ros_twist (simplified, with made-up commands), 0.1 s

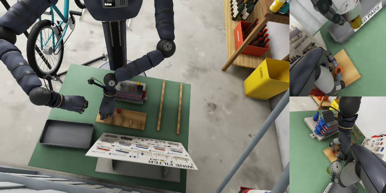R 511 -249 914, 0 0 -100, 0 100 0, 19, tips 15 24 124, 15 71 125, 6 45 63, -10 43 56, -22 42 51. L 523 -136 808, 0 0 -100, -91 42 0, 9, tips 18 -29 107, 18 -62 108, 7 -44 70, -10 -40 63, -21 -39 56. Camera 892 -66 1751, -41 16 -90, 21 97 8

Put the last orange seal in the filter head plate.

right_twist: {linear: {x: 0.000, y: 0.000, z: 0.000}, angular: {x: 0.00, y: 0.00, z: 0.00}}
right_gripper: {position: 0.004}
right_thumb: {thumb_x: 0.000, thumb_y: 0.000, thumb_z: 0.000}
right_index: {index_x: 0.000, index_y: 0.000, index_z: 0.000}
right_middle: {middle_x: 0.000, middle_y: 0.000, middle_z: 0.000}
right_ring: {ring_x: 0.000, ring_y: 0.000, ring_z: 0.000}
right_little: {little_x: 0.000, little_y: 0.000, little_z: 0.000}
left_twist: {linear: {x: -0.001, y: -0.002, z: 0.026}, angular: {x: 0.00, y: 0.00, z: 0.00}}
left_gripper: {position: 0.000}
left_thumb: {thumb_x: 0.000, thumb_y: 0.000, thumb_z: 0.000}
left_index: {index_x: 0.000, index_y: 0.000, index_z: 0.000}
left_middle: {middle_x: 0.000, middle_y: 0.000, middle_z: 0.000}
left_ring: {ring_x: 0.000, ring_y: 0.000, ring_z: 0.000}
left_little: {little_x: 0.000, little_y: 0.000, little_z: 0.000}
